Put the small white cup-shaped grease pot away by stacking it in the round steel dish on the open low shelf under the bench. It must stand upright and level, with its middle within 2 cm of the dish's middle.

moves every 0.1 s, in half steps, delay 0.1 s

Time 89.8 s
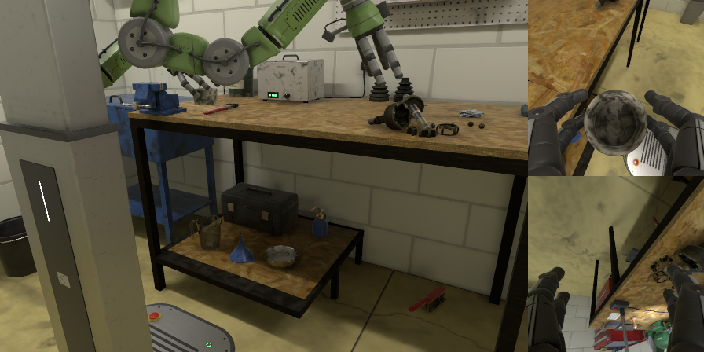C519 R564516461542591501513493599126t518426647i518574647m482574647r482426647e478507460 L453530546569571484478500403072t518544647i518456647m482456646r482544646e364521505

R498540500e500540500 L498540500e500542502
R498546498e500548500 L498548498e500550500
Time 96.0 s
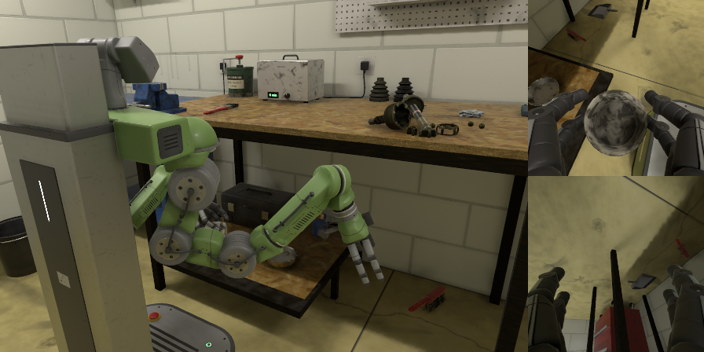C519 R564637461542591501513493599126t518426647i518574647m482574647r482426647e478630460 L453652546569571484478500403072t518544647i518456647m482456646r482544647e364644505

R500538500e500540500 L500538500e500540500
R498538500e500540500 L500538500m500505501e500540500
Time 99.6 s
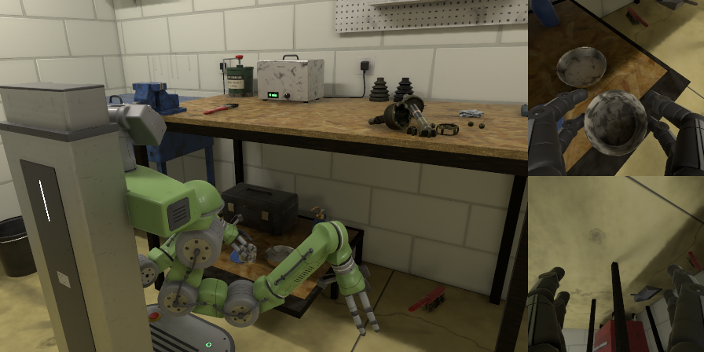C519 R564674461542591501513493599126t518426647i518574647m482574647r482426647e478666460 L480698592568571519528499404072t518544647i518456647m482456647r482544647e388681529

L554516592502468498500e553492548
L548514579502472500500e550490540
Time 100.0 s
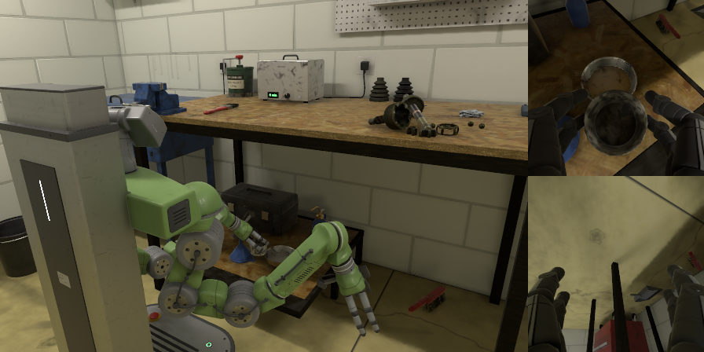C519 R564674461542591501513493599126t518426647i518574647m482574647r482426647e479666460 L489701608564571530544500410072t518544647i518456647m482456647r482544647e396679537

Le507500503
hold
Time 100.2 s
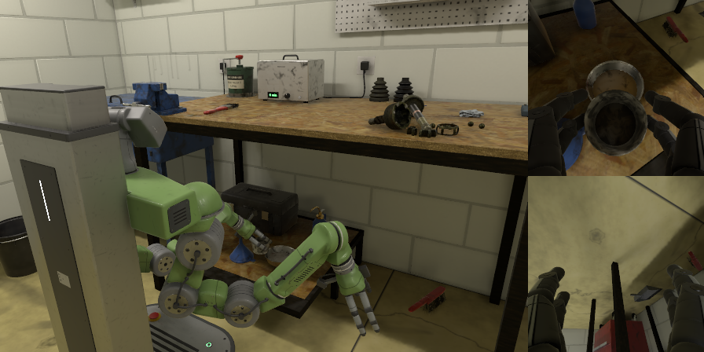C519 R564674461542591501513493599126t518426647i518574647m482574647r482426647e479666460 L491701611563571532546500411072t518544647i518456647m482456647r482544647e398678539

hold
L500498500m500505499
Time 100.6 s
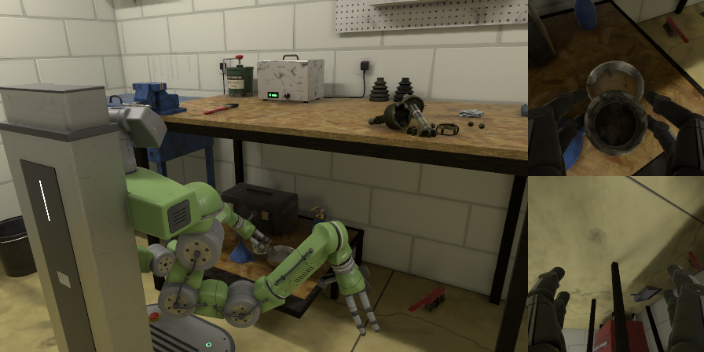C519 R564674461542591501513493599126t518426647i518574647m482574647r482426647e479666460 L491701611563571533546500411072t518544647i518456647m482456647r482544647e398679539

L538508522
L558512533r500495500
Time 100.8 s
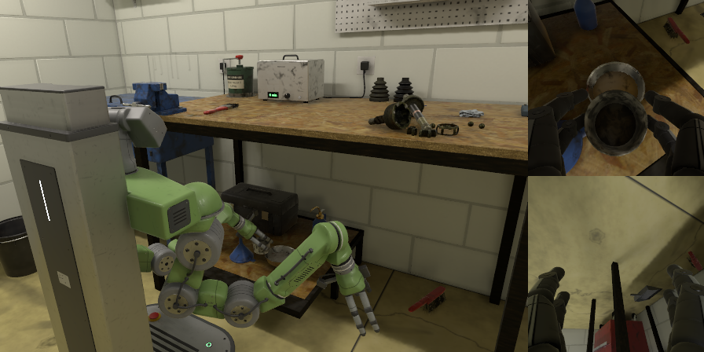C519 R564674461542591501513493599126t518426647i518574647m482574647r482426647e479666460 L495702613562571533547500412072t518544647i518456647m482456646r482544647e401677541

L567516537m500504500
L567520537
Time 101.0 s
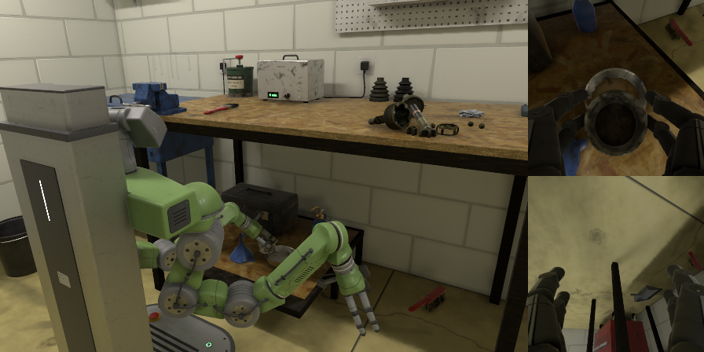C519 R564674461542591501513493599126t518426647i518574647m482574647r482426647e479666460 L500703616562571533547500412072t518544647i518456647m482456646r482544647e404676543

L565526536
L551536528
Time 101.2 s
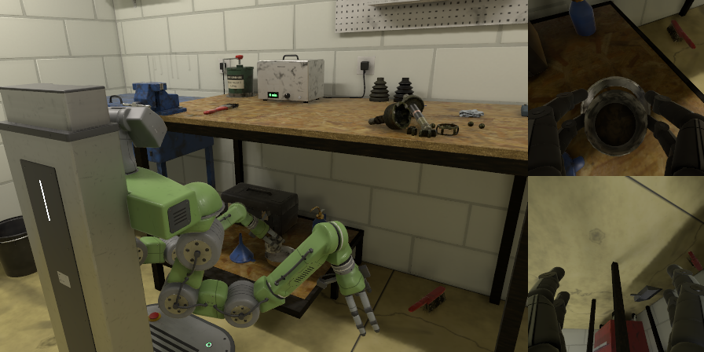C519 R564674461542591501513493599126t518426647i518574647m482574647r482426647e479666460 L507706620562571533547500412072t518544647i518456647m482456646r482544647e409673547

L534546519
L516552509
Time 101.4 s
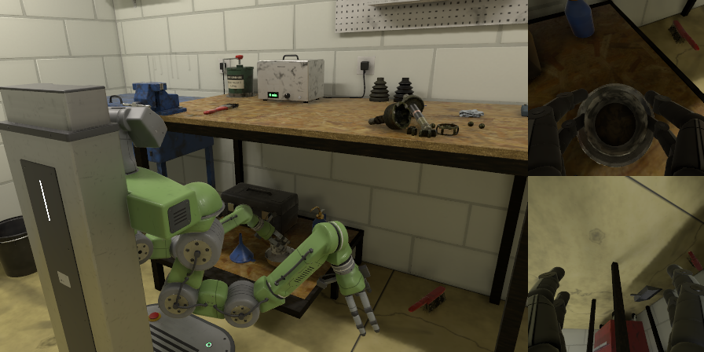C519 R564674461542591501513493599126t518426647i518574647m482574647r482426647e479666460 L512710622562571533547500412072t518544647i518456647m482456646r482544647e414669550

L505546503
L500538500
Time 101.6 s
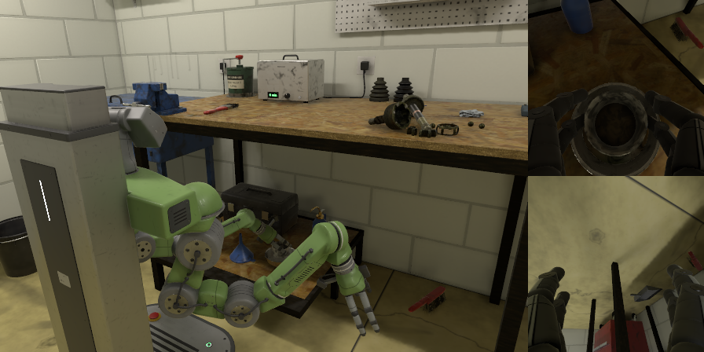C519 R564674461542591501513493599126t518426647i518574647m482574647r482426647e479666460 L513716623562571533547500412072t518544647i518456647m482456646r482544647e416669552

L498528500m500504501
L498516500
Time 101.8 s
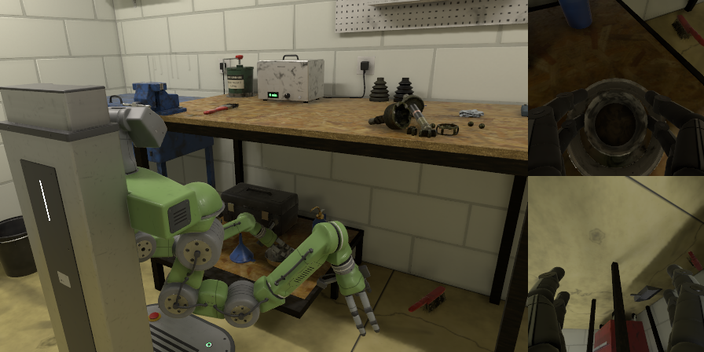C519 R564674461542591501513493599126t518426647i518574647m482574647r482426647e479666460 L513720623562571533547500412072t518544647i518456647m482456646r482544647e416670552

hold
hold
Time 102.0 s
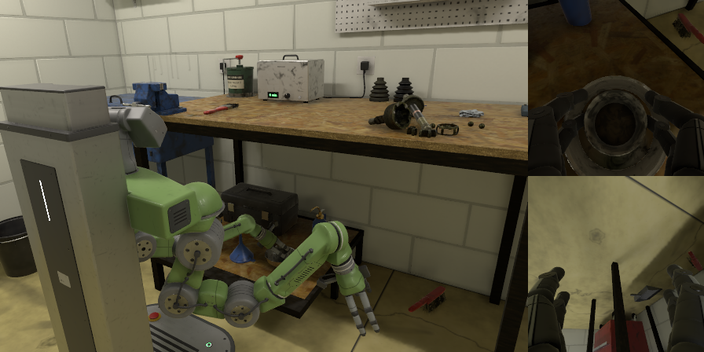C519 R564674461542591501513493599126t518426647i518574647m482574647r482426647e479666460 L513720623562571533547500412072t518544647i518456647m482456647r482544647e416670552

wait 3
L500500502m500505500
hold
Lm500505499
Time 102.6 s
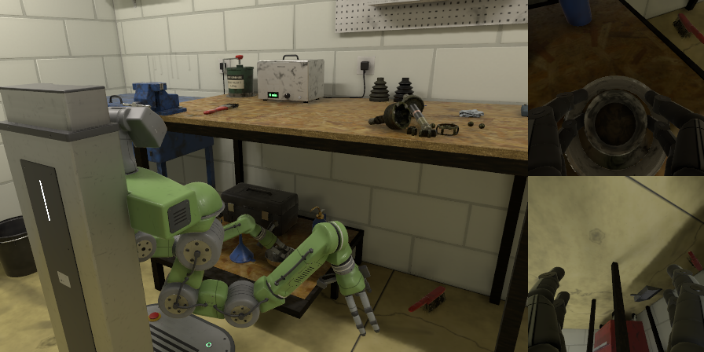C519 R564674461542591501513493599126t518426647i518574647m482574647r482426647e479666460 L513720623562571533547500412072t518544647i518456647m482456647r482544647e416670552

hold
Lr500496499
Lt500504500i500496500m500500499r500500499
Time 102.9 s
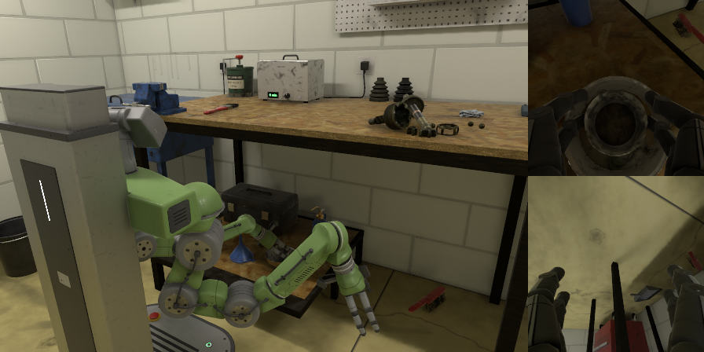C519 R564674461542591501513493599126t518426647i518574647m482574647r482426647e479666460 L513721623562571533547500412072t518544647i518456647m482456646r482544647e416670552

Lt500507500i500492500m500496500r500505500
Lm500494500r500506500
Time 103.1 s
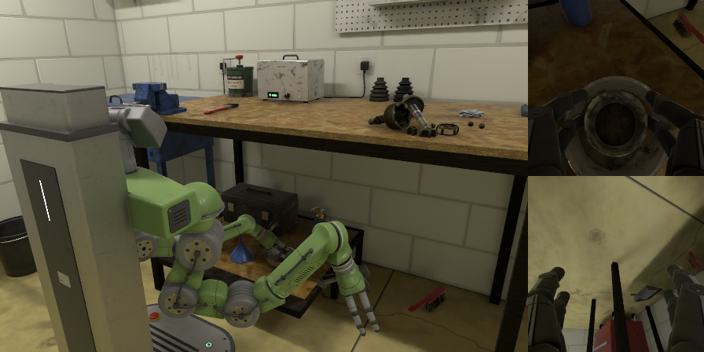C519 R564674461542591501513493599126t518426647i518574647m482574647r482426647e479666460 L513721623562571533547500412076t518546647i518454647m482455646r482545646e416670552

Lt500504500m500494501r500506501
Lm500496500
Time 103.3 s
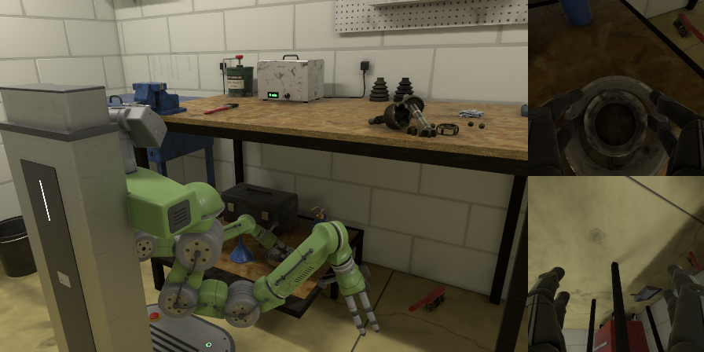C519 R564674461542591501513493599126t518426647i518574647m482574647r482426647e479666460 L513721623562571533547500412086t518551647i518449647m482451647r482550647e416670552

Lr500502500
L496492499t500502500i500498500m500497500r500502500
L487472494t500503500i500497500m500496500r500503500
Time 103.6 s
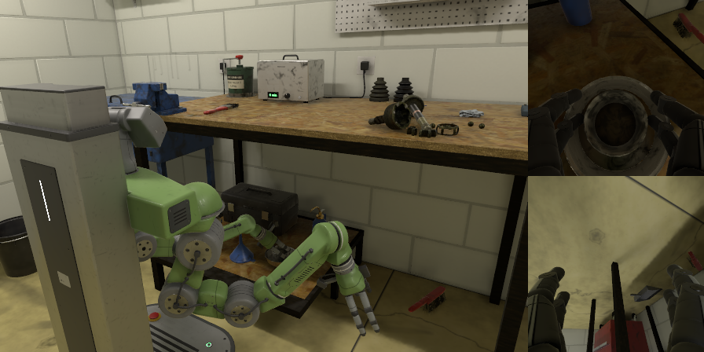C519 R564674461542591501513493599126t518426647i518574647m482574647r482426647e479666460 L513721623562571533547500412087t518552647i518448647m482449647r482551647e416670552

L476450488
L462434480t500504500i500495500m500495500r500505500
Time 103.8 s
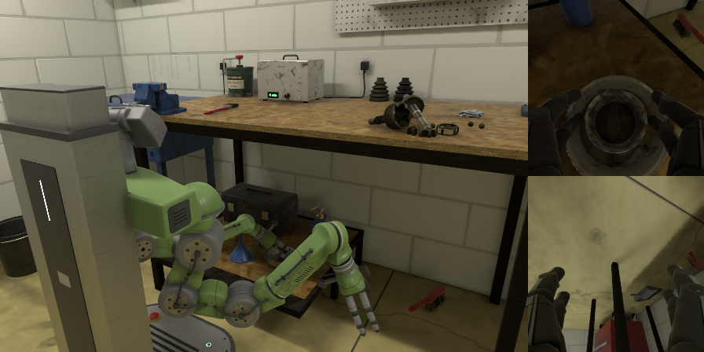C519 R564674461542591501513493599126t518426647i518574647m482574647r482426647e479666460 L512719623562571533547500412090t518553647i518447647m482447647r482553647e415671551

L449430472i500497500m500497500r500503500
L435430464t500506500i500494500m500495500r500506500
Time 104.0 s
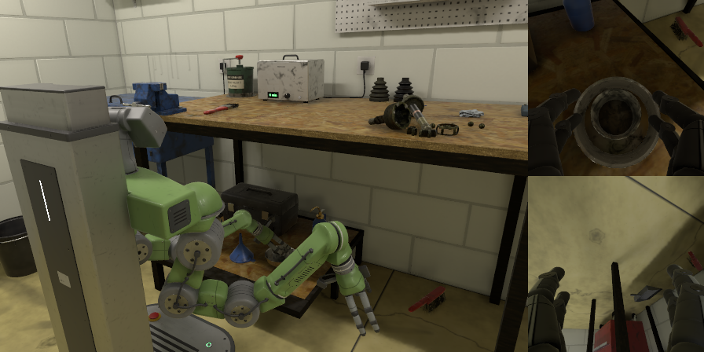C519 R564674461542591501513493599126t518426647i518574647m482574647r482426647e479666460 L509712621562570534547500412093t518555647i518445647m482445647r482555647e412672549

L428438462t500502500i500498500m500498500r500502500
L431448463t500503500i500497500m500497500r500503500
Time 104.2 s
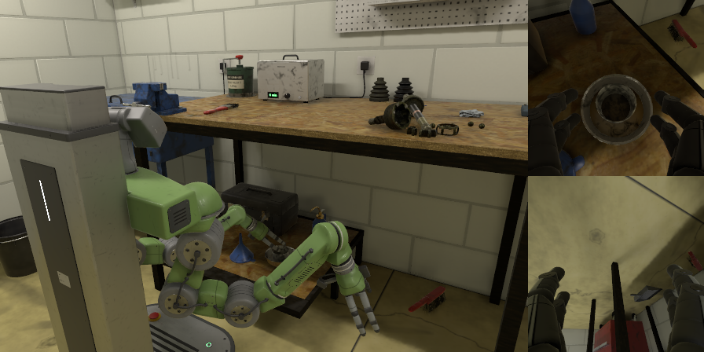C519 R564674461542591501513493599126t518426647i518574647m482574647r482426647e479666460 L501704617563570534547500412101t518559647i518442647m482442647r482558647e404675543

L444458471m500498500
L469476483
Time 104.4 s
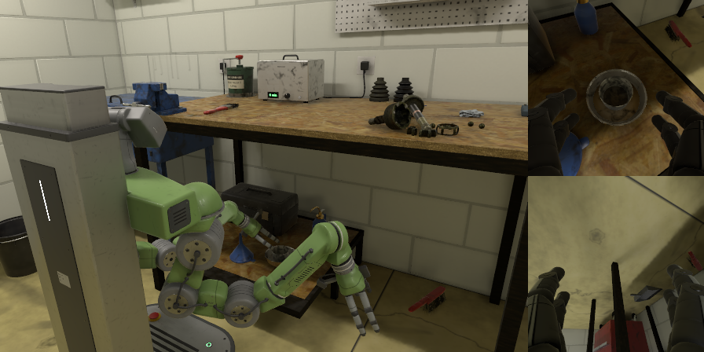C519 R564674461542591501513493599126t518426647i518574647m482574647r482426647e479666460 L494699613563570534547500412103t518560647i518441647m482441647r482559647e400676540

hold
hold
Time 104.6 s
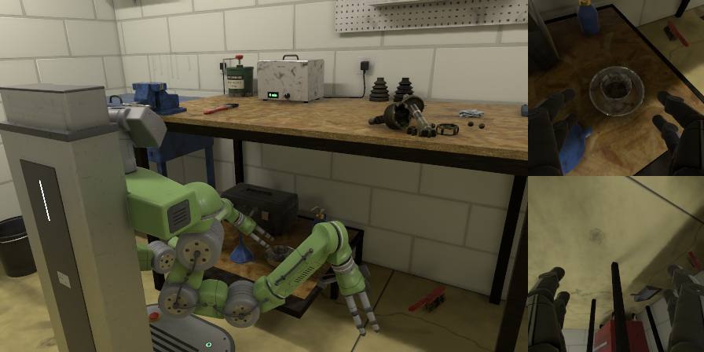C519 R564674461542591501513493599126t518426647i518574647m482574647r482426647e479666460 L491697612563570534547500412104t518561647i518440647m482440647r482560647e399676540

hold
hold
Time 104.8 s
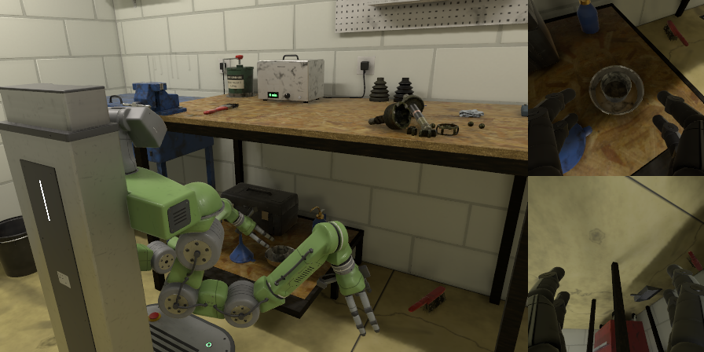C519 R564674461542591501513493599126t518426647i518574647m482574647r482426647e479666460 L491697612562571533547500412104t518561647i518440647m482440647r482560647e399676540

hold
hold
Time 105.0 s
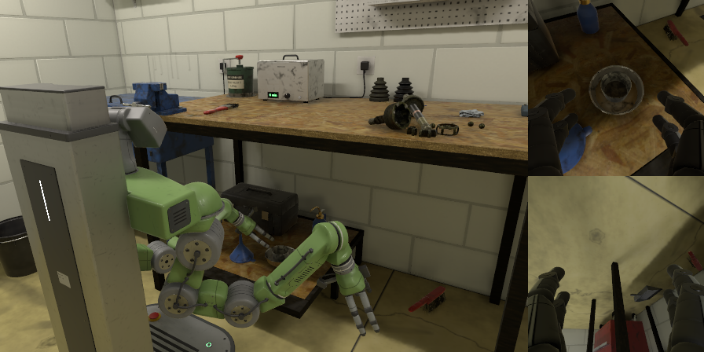C519 R564674461542591501513493599126t518426647i518574647m482574647r482426647e479666460 L491697612562571533547500412104t518561647i518440647m482440647r482560647e399676540

hold
hold
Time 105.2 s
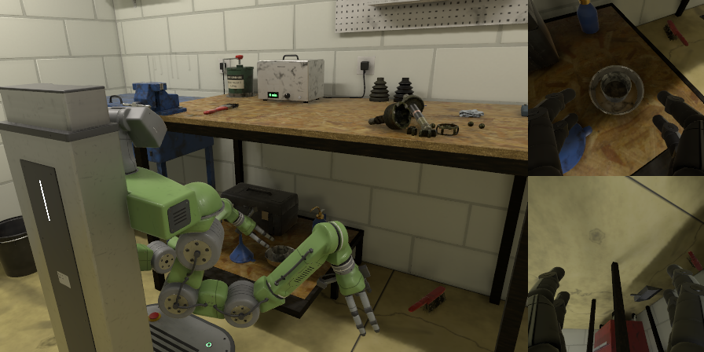C519 R564674461542591501513493599126t518426647i518574647m482574647r482426647e479666460 L491697612562571533547500412104t518561647i518440647m482440647r482560647e399676540

hold
hold
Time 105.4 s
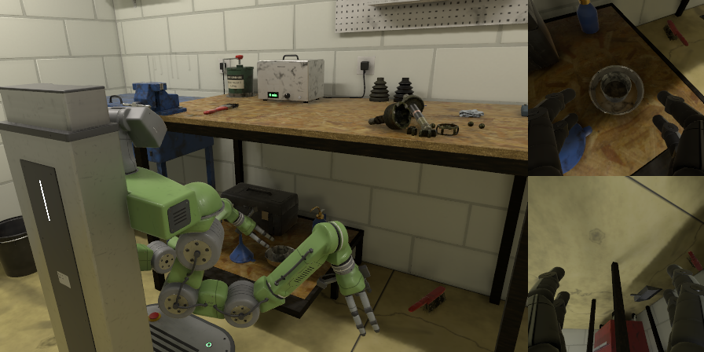C519 R564674461542591501513493599126t518426647i518574647m482574647r482426647e479666460 L491697612562571533547500412104t518561647i518440647m482440647r482560647e399676540

hold
hold
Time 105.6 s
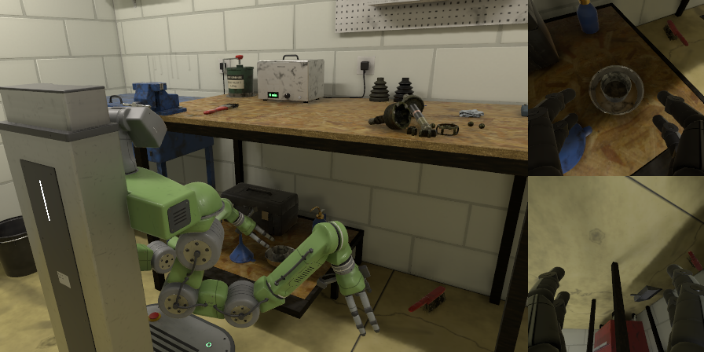C519 R564674461542591501513493599126t518426647i518574647m482574647r482426647e479666460 L491697612562571533547500412104t518561647i518440647m482440647r482560647e399676540

done
